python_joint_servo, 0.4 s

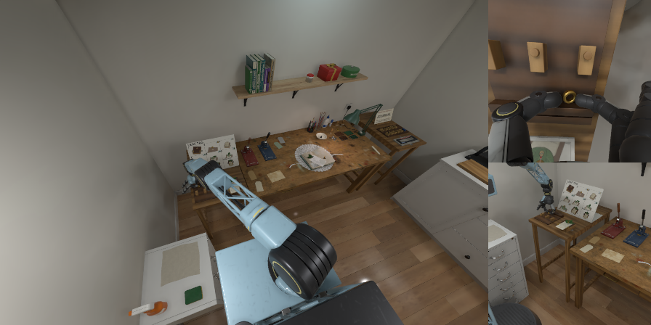R joints -24 98 -6 34 7 48 -70, 858 321 867, 1 0 -100, 0 100 0, 22, tips 0 -25 157, 30 124 157, 0 20 158, -30 123 158. Torso joints 896. Base. Camera 14 180 2045, 63 -20 -75, -30 -95 0
arm.servo_j([-0.414, 1.719, -0.101, 0.586, 0.130, 0.836, -1.225])
arm.gripper.move(0.022)
arm.move_thumb(0.000, -0.025, 0.157)
arm.move_index(0.030, 0.124, 0.157)
arm.move_middle(0.000, 0.020, 0.158)
arm.move_ring(-0.030, 0.123, 0.158)
torso.move(0.896)
base.move(0.000, 0.000, 0.000)

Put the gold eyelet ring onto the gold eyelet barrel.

arm.servo_j([-0.414, 1.720, -0.101, 0.585, 0.130, 0.836, -1.225])
arm.gripper.move(0.014)
arm.move_thumb(0.000, -0.020, 0.158)
arm.move_index(0.030, 0.125, 0.157)
arm.move_middle(0.000, 0.017, 0.160)
arm.move_ring(-0.030, 0.125, 0.156)
